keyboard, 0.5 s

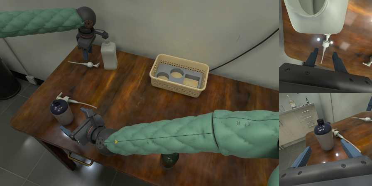R -255 639 358, -77 30 57, 60 1 80, 92. L -262 634 732, -17 98 4, -20 0 -98, 45. Base. Camera 722, 0 79 61, 100 0 0

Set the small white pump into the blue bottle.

R> f3 L> a1 w1
